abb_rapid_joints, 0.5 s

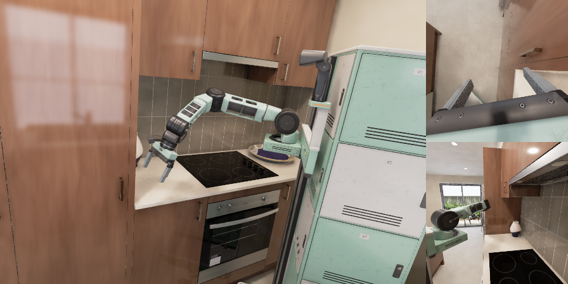R joints -1 80 74 87 81 -62 28, 736 296 1140, 33 21 -92, 87 -45 20, 110. Torso joints 952. Camera 294 1251 1618, 20 -94 -29, -96 -24 12
MoveAbsJ [-1.2,79.9,73.8,87.0,80.7,-61.6,28.4], vmax, fine, tool0;
g_MoveTo 109.7;
Set_torso [951.7];

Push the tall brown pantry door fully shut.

Stop;
